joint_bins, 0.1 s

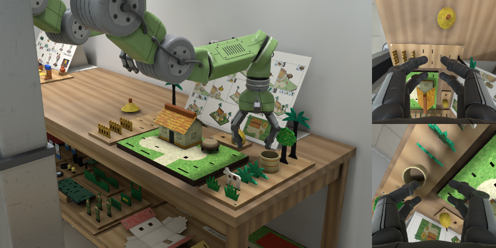R joints 1 -15 53 55 37 -113 -94, 473 -206 71, 0 0 -100, -65 76 0, 57, tips 19 -37 146, 18 37 147, -18 37 147, -18 -37 147. L joints 15 -13 58 67 123 145 -72, 472 300 187, 0 0 -100, 100 1 0, 24, tips 19 20 147, 18 -20 147, -18 -20 147, -18 20 146. Torso joints 844. Base. Camera -409 -874 535, 64 68 -35, 73 -69 0

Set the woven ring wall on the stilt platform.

135 131 127 125 128 129 131 116 128 128 128 128 128 128 128 128 128 128 128 128 128 128 128 128 128 128 128 49 128 128 128 128 128 128 128 128 128 128 128 128 128 128 128 128
